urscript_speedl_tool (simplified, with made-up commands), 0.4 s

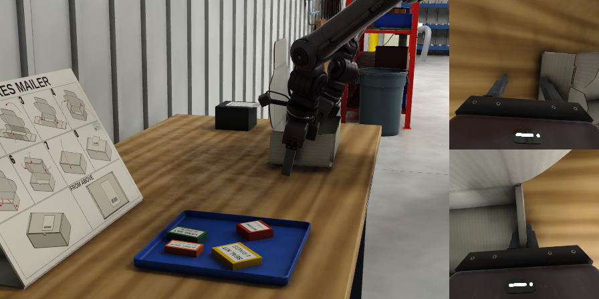R 244 377 1765, -41 90 11, 24 0 97, 10. L 154 369 1410, -14 95 29, 28 -24 93, 69. Base. Camera 400, 0 23 97, 100 0 0

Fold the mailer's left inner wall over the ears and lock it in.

right: speedl(in_tool([0.000, 0.000, 0.000, 0.00, 0.00, 0.00]), a=5)
right: rq_move(235)
left: speedl(in_tool([0.011, 0.041, -0.031, -0.27, 0.00, 0.00]), a=5)
left: rq_move(92)
set_base([0.000, 0.000, 0.000])
